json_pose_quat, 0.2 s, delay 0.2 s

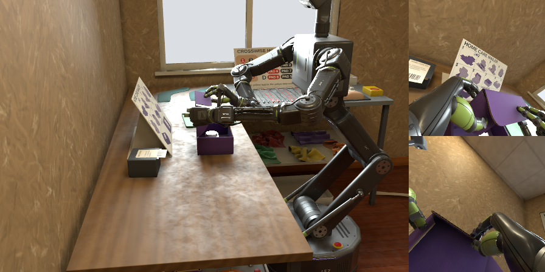R 532 30 978, 98 -6 -18, 18 -1 98, 0, tips 15 41 124, 24 56 127, 7 56 127, -10 43 56, -22 42 51. L 581 148 947, -7 -95 -32, -100 7 2, 50, tips 15 -12 124, 24 -77 125, 6 -77 125, -10 -40 66, -21 -39 59. Base. Camera 700 1738 1447, -8 -93 -36, -100 10 -2
{"right": {"position": [0.532, 0.030, 0.978], "rotation": [0.465, 0.559, 0.526, 0.440], "gripper": 0.000, "thumb": [0.015, 0.041, 0.124], "index": [0.024, 0.056, 0.127], "middle": [0.007, 0.056, 0.127], "ring": [-0.010, 0.043, 0.056], "little": [-0.022, 0.042, 0.051]}, "left": {"position": [0.581, 0.148, 0.947], "rotation": [0.432, 0.558, -0.588, 0.395], "gripper": 0.050, "thumb": [0.015, -0.012, 0.124], "index": [0.024, -0.077, 0.125], "middle": [0.006, -0.077, 0.125], "ring": [-0.010, -0.040, 0.066], "little": [-0.021, -0.039, 0.059]}, "base": [0.000, 0.000, 0.000]}

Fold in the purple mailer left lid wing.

{"right": {"position": [0.533, 0.030, 0.971], "rotation": [0.462, 0.563, 0.533, 0.431], "thumb": [0.018, 0.062, 0.115], "index": [0.021, 0.040, 0.121], "middle": [0.005, 0.042, 0.120], "ring": [-0.011, 0.042, 0.056], "little": [-0.021, 0.042, 0.051]}, "left": {"position": [0.584, 0.145, 0.946], "rotation": [0.432, 0.559, -0.588, 0.395], "gripper": 0.026, "thumb": [0.015, -0.019, 0.125], "index": [0.024, -0.063, 0.126], "middle": [0.006, -0.064, 0.126], "little": [-0.021, -0.039, 0.060]}}
